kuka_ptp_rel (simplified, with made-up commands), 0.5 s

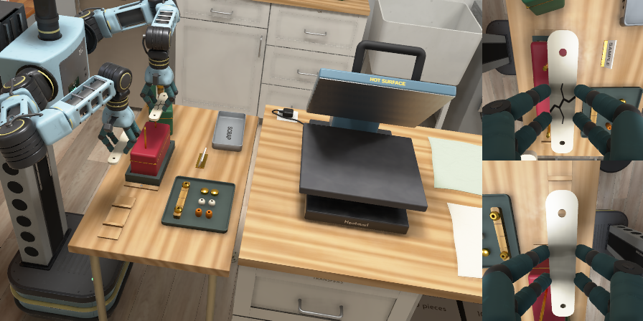R joints 111 69 -92 137 -72 96 69, 322 -211 207, 0 0 -100, -100 0 0, 25, tips 18 -20 131, 19 20 131, -19 20 130, -19 -20 130. L joints 109 17 -88 101 -71 93 84, 385 -10 237, 0 0 -100, 100 0 0, 24, tips 19 20 130, 19 -20 131, -19 -20 131, -19 20 131. Torso joints 653. Base. Camera 736 -1334 1090, -4 79 -61, 99 12 9

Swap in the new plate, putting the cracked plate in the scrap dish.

R: PTP_REL {A1 0.65, A2 -9.63, A3 2.04, A4 -1.95, A5 2.91, A6 -1.35, A7 7.76}
R: GRIP(9.7)
L: PTP_REL {A1 -5.02, A2 9.74, A3 -3.96, A4 -4.69, A5 -6.25, A6 -1.40, A7 -14.81}
L: GRIP(9.8)
